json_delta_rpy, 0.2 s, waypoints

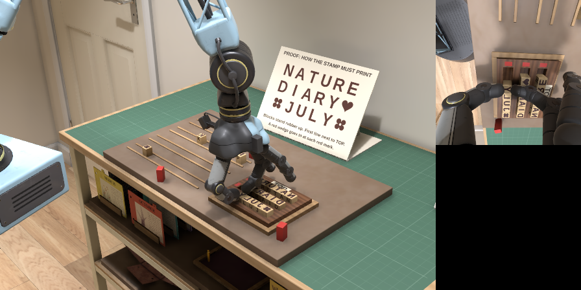R 438 -315 49, 3 -2 -100, 96 -29 4, 11, tips 0 -20 158, 30 113 166, 0 14 160, -30 112 166. Camera -443 -854 695, 74 49 -46, 53 -84 -5

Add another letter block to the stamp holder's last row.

{"arm": {"position": {"x": 0.1, "y": -0.1, "z": -0.1}, "grip": 0.00, "thumb": {"thumb_x": 0.0, "thumb_y": 1.9, "thumb_z": -1.0}, "index": {"index_x": 0.0, "index_y": -0.3, "index_z": 0.2}, "middle": {"middle_x": 0.0, "middle_y": -3.0, "middle_z": -1.6}, "ring": {"ring_x": 0.0, "ring_y": 0.9, "ring_z": -0.3}}}
